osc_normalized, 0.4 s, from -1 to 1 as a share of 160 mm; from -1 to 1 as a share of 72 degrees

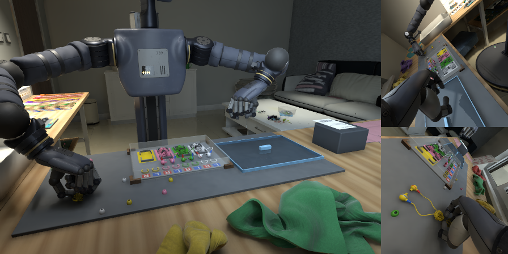R 590 -262 6, 14 0 -99, 2 100 0, 2, tips 17 34 106, 18 58 108, 7 44 65, -10 41 57, -21 40 52. L 441 239 105, 0 0 -100, -2 100 0, 11, tips 17 -28 107, 17 -65 108, 7 -44 74, -10 -40 66, -21 -39 59. Base. Camera 1110 -147 324, -91 28 -30, 29 96 -2

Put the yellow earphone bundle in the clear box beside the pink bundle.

[0.001, -0.001, 0.077, 0.000, 0.000, 0.000, 1.00, 0.004, 0.008, -0.003, 0.000, 0.000, 0.000, 0.000, 0.006, -0.009, 0.000, 0.000, 0.000, -0.003, 0.006, -0.005, 0.000, 0.000, 0.000, 0.000, 0.000, 0.000, 0.78, 0.000, 0.000, 0.000, 0.000, 0.000, 0.000, 0.000, 0.000, 0.000, 0.000, 0.000, 0.000, 0.000, 0.000, 0.000, 0.000, 0.000, 0.000]
